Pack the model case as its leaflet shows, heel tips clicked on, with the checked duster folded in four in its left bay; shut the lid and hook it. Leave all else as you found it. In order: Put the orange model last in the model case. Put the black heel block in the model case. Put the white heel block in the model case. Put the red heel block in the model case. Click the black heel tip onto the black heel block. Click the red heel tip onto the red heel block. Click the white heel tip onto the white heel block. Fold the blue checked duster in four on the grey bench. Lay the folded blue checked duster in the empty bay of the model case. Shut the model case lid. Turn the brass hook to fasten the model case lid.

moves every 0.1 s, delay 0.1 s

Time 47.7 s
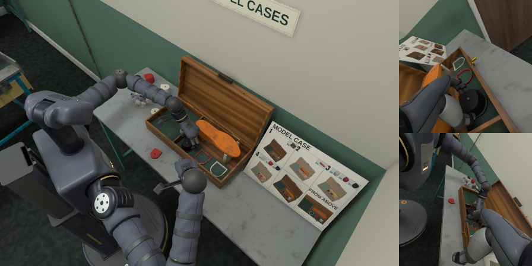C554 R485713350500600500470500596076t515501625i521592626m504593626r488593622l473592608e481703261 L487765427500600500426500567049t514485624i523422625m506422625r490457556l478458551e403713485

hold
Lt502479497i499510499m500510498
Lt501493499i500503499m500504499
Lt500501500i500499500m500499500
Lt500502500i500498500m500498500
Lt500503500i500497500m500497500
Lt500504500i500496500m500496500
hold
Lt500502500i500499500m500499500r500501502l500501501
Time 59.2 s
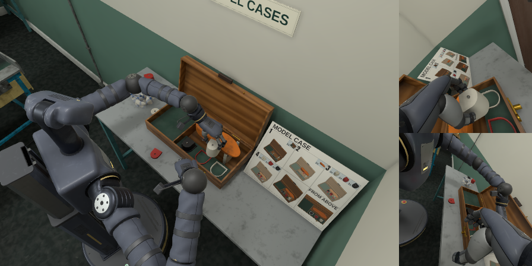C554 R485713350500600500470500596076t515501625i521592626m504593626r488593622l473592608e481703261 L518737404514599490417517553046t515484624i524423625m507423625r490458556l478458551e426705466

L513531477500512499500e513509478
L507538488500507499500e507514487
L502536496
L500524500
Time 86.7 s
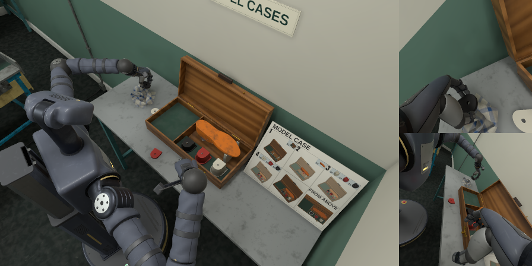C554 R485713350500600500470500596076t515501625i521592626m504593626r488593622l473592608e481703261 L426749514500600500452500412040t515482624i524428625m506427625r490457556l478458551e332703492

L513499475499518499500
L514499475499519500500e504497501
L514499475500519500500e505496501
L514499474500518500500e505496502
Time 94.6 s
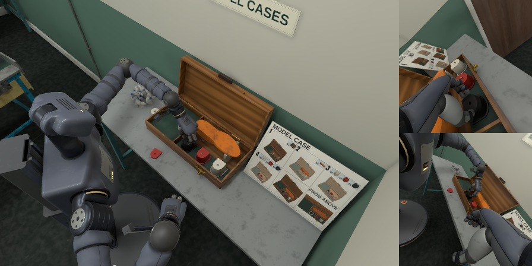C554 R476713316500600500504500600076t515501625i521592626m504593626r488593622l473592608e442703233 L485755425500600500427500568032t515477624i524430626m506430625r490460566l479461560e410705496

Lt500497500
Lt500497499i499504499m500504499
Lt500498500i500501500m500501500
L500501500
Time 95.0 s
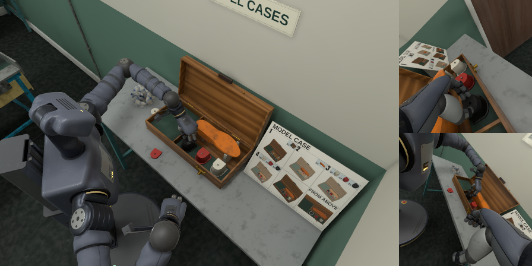C554 R476713316500600500504500600076t515501625i521592626m504593626r488593622l473592608e442703233 L485755425500600500427500568020t515471624i524437625m506436625r490460566l479461560e410705496

L500504500i500499500
L500505500
L500506500
L500507500
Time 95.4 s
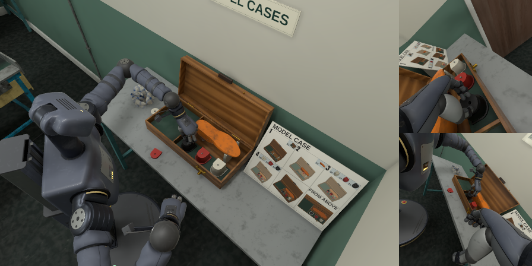C554 R476713316500600500504500600076t515501625i521592626m504593626r488593622l473592608e442703233 L485756424500600500427500568020t515471624i524436625m506435625r490460566l479461560e410705496

L499510500
L499514501
L500517501
L500519501
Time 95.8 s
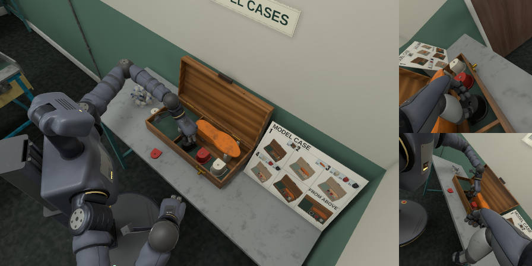C554 R475713316500600500504500600076t515501625i521592626m504593626r488593622l473592608e441703233 L485757424501600500427501568020t515472625i523437625m506437624r490460566l479461560e410706496

L500520501i501497501e502503499
L500520502t500497500
Lt500497500i501496502
Lt500496500m500497502
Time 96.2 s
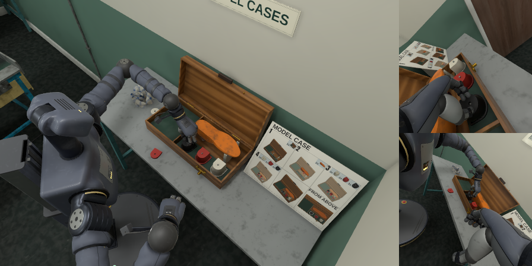C554 R475713315500600500504500600076t515501625i521592626m504593626r488593622l473592608e441703233 L485758424501600500427501568020t515472624i524437625m506437625r490460566l479461560e410705495

hold
Lt499496500i501495501
L497513501500502501500t499506500i500486501m501488501
L493501500500506501500t499517500i501474500m501477500
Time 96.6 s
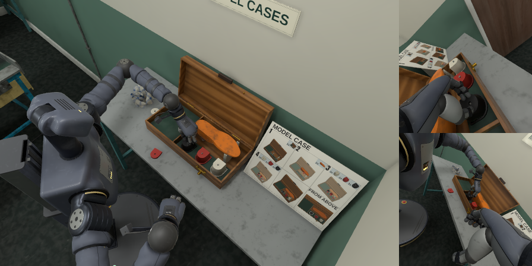C554 R475713316500600500504500600076t515501625i521592626m504593626r488593622l473592608e441703233 L485758424501600500427500568020t515471624i524437625m506436625r490460566l479461560e411705495

L489492499499511501500t500527499i500467498m501469498
L484488497499515500500t500521499i500473497m500473497
L481489497500517499500t500508499i500496499m499494499
L480494497500518499500t500500501i500507501m499506501
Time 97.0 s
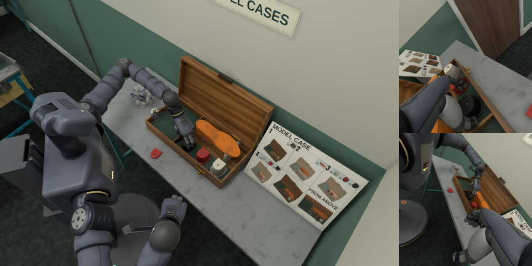C554 R476713316500600500504500600076t515501625i521592626m504593626r488593622l473592608e442703233 L480755423500600500440500580077t515495624i524403624m507404623r490460566l479461560e408705496

L481498498500518500500i500509502m500509502
L482499498500518501500i500505501
L482500497500518501500m500502500
L481500497500518500500m500501500e499500500
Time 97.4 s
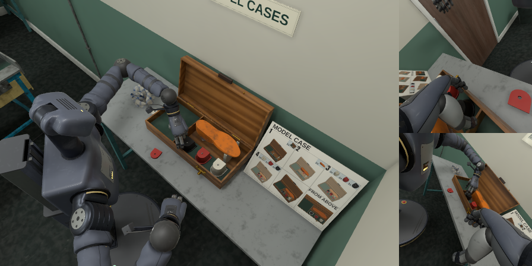C554 R476713316500600500504500600076t515501625i521592626m504593626r488593622l473592608e442703233 L472753422500600500464500593066t515494625i524412625m507412625r490460566l479461560e406706497

L481500498500518500500e499499500
L481500498500518500500
L481501497500517501500
L482500497500517501500
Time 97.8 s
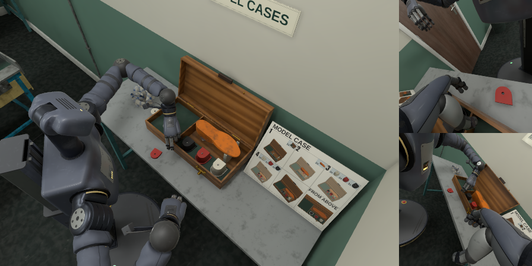C554 R476713316500600500504500600076t515501625i521592626m504593626r488593622l473592608e441702233 L464753421501600500490500599066t515494625i524413625m506413625r490460566l479461560e405706497

L482500497500518501500
L481500497500518500500
L481501497500518500500
L481502498500517500500
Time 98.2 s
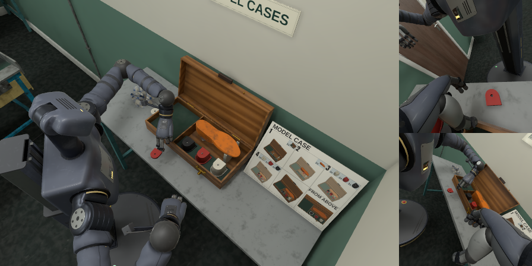C554 R476713316500600500504500600076t515501625i521592626m504593626r488593622l473592608e441702233 L456753420500600500516500599066t515494625i524413625m506413625r490460566l479461560e406707497

L482504498500517501500e504499499
L481507497500518501500
L482514497500517500500
L484525498500515500500
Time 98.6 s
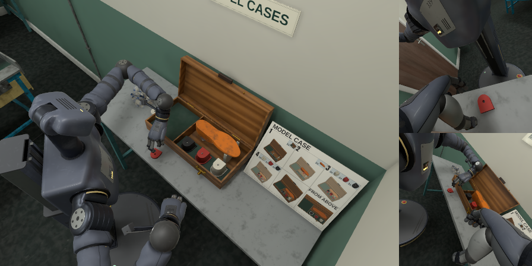C554 R476713316500600500504500600076t515501625i521592626m504593626r488593622l473592608e441703233 L448756419500600500542500591066t515494625i524413625m506413625r490460566l479461560e407708497

L489532499500511500500
L495532499
L499523500
L500511500
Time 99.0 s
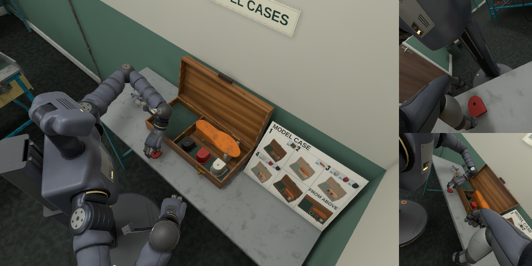C554 R476713316500600500504500600076t515501625i521592626m504593626r488593622l473592608e441703233 L444769418500600500553500585066t515494625i524413625m506413625r490460566l479461560e409713496

L500502500500500500500
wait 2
L500500500
L500502500
L500509500
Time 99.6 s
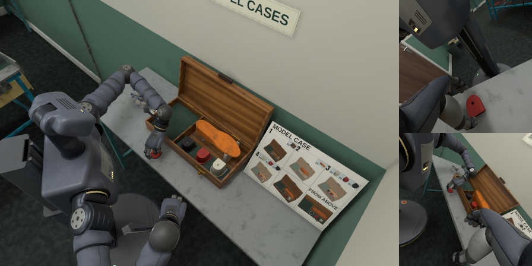C554 R476713316500600500504500600076t515501625i521592626m504593626r488593622l473592608e441703233 L444770418500600500553500585066t515494625i524413625m506413625r490460566l479461560e409715496

L500516500
L500519500
L500516500e502504498
L500509500e502499499
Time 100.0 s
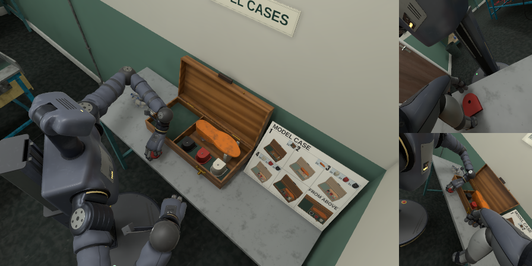C554 R476713316500600500504500600076t515501625i521592626m504593626r488593622l473592608e441703233 L444776418500600500553500585066t515494625i524413625m506413625r490460566l479461560e409717495

Le501500499
L500503501t500496500i500503500m500503500
Lt501487500i499507500m500507500r500500497l500500498
L500500501t501479498i499511500m500510499l501500497
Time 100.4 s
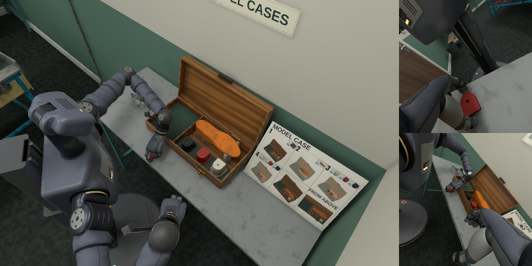C554 R476713316500600500504500600076t515501625i521592626m504593626r488593622l473592608e441702233 L444777418500600500553500585066t515494625i524413625m507413625r490460566l479461560e409717495

L500485500t501481498i499509500r500500497
L500467500i500508499m500508499r500500497l501499497
L502453500t500499500i500505500m500505500r500500497
L506450499500501500500t499504500i500502500m500502501r500500497l500500498e506479500
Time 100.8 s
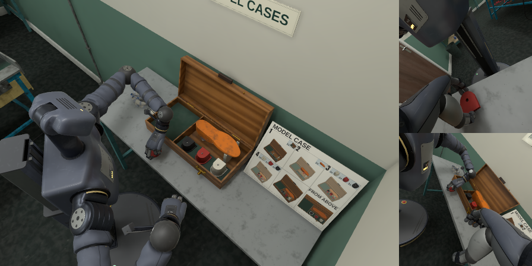C554 R476713316500600500504500600076t515501625i521592626m504593626r488593622l473592608e441702233 L444771418500600500553500585048t515483624i523420625m507420625r490460562l479461556e409715496

L520458496500502500500r499499499l500499499e520482493
L536470493500504501500t500501500r499499501l500500501e533487487
L547484491500505501500r500499503l500500502e543492479
L552494490500505500500r500500503l500501503
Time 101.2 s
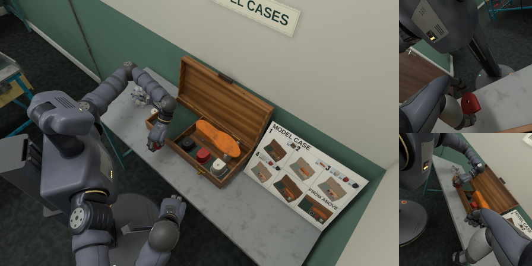C554 R476713316500600500504500600076t515501625i521592626m504593626r488593622l473592608e441702233 L452753417500600500555500583051t515487624i523421626m507421626r490460560l479460555e416707493

L553498490500505500500t500498500i500501500m500501500
L552499490500505500500r500500501
L552499491500505499500r500500501e539496466
L553499491501505499500
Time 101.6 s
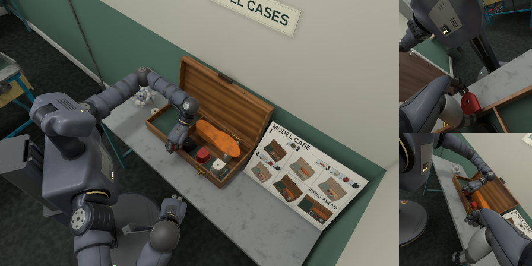C554 R476713316500600500504500600076t515501625i521592626m504593626r488593622l473592608e442703233 L475751413499600500561501579051t515487624i523421626m507422626r490460563l479461558e435707481

L552500490501505499500
L548502491500505499500
L538508493500504499500
L527512496
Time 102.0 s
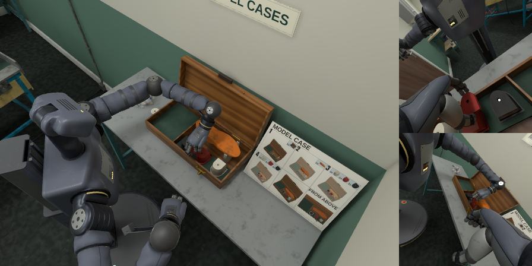C554 R476713316500600500504500600076t515501625i521592626m504593626r488593622l473592608e442703233 L497751409499600500567501574051t515487624i523421626m507422626r490460564l479461558e450706464

L514510498501501499500
L505504500
hold
hold
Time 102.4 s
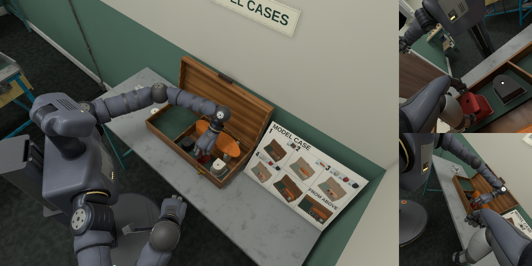C554 R476713316500600500504500600076t515501625i521592626m504593626r488593622l473592608e442703233 L504754408500600500569500572051t515487624i523421626m507422626r490460564l479461558e454708456

L499501501497499498500e497498507
L499503502494499496500
L499504503t501498500
L499504501
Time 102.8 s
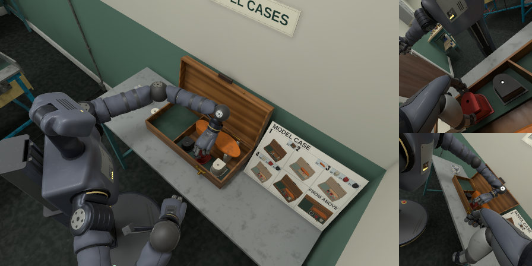C554 R476713316500600500504500600076t515501625i521592626m504593626r488593622l473592608e442703233 L504755408503600496568501573051t515487624i523421626m507422626r490460564l479461558e453708459

hold
Lt500498500
L500501500m500501499
hold
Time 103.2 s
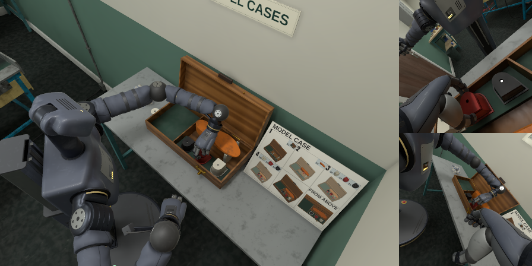C554 R476713316500600500504500600076t515501625i521592626m504593626r488593622l473592608e442703233 L504756408504600495568501573051t516487624i523421626m507422626r490460564l479461558e452709460

hold
hold
Lt500499500
Lt500499500i499500500m500500501
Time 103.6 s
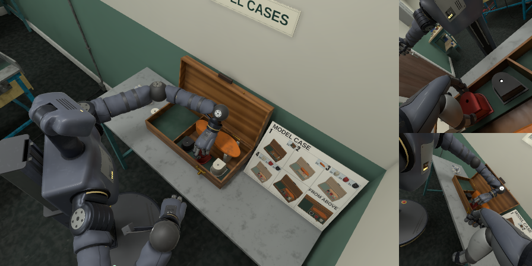C554 R476713316500600500504500600076t515501625i521592626m504593626r488593622l473592608e442703233 L504756408503600495568501573051t515487624i523421626m507422625r490460564l479461558e453709459

Lt500502500i500498500m500498500
Lt500503500i500497500m500497500
Lt500503500i500497500m500497500
Lt500501500i500497500m500497500
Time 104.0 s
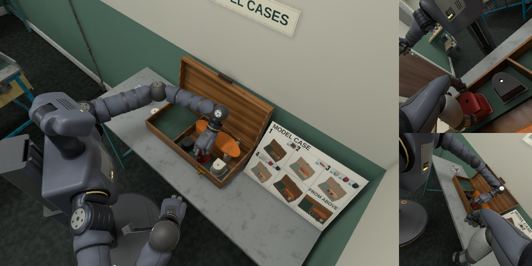C554 R476713316500600500504500600076t515501625i521592626m504593626r488593622l473592608e442703233 L504756408503600495568501573054t515489624i523420626m507420625r490460564l479461558e453709459

Lr500500501l500500501
Lr500500502
L500497500m500499500l500500501
L500492500
L500490500501500501500
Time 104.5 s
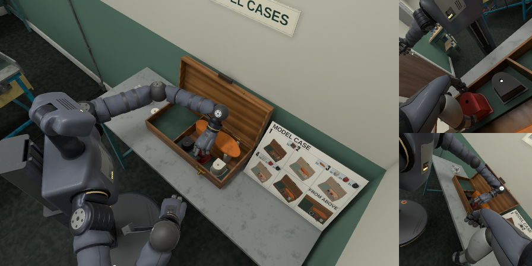C554 R476713316500600500504500600076t515501625i521592626m504593626r488593622l473592608e442703233 L504756408503600495568501573058t515490624i523417626m507417625r490460566l478461559e453709459

L501491500504501503500l501500501
L501493500505501503500
hold
hold
